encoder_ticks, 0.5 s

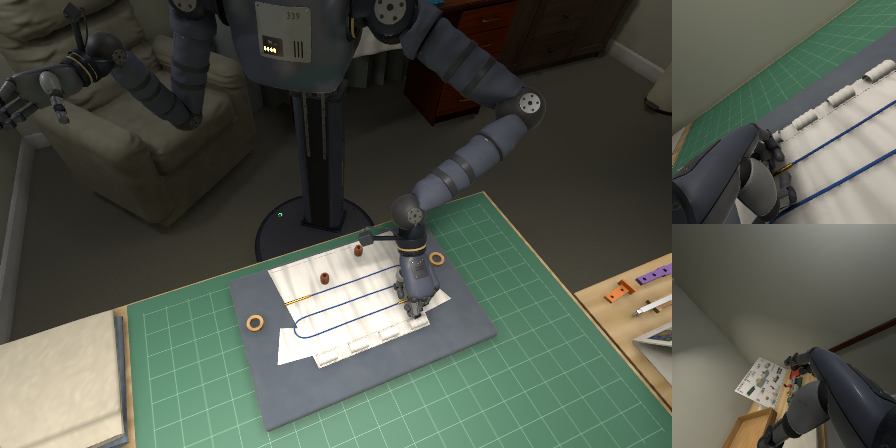R joints 8 16 20 142 11 -68 85, 510 -336 402, 89 41 -19, 43 -89 12, 96, tips 15 -12 123, 21 106 124, 4 106 125, -13 107 122, -28 104 102. L joints 35 66 -69 107 19 -61 99, 488 375 16, 6 -8 -99, -81 -59 0, 6, tips 17 -32 106, 18 -62 108, 6 -44 74, -10 -40 66, -21 -39 60. Torso joints 736. Base. Camera 906 328 817, -59 -16 -79, -26 97 0
2135,2233,2273,3668,2178,1276,3018,96,15,-12,123,21,106,124,4,106,125,-13,107,122,-28,104,102,2445,2802,1264,3263,2268,1356,3171,6,17,-32,106,18,-62,108,6,-44,74,-10,-40,66,-21,-39,60,736,0,0,2048

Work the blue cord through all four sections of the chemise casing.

2136,2233,2272,3668,2178,1275,3018,96,15,-12,123,21,106,124,4,106,125,-13,107,122,-28,104,102,2445,2800,1264,3261,2267,1356,3171,0,17,-37,106,18,-54,108,6,-44,74,-11,-40,66,-21,-39,59,735,0,0,2048
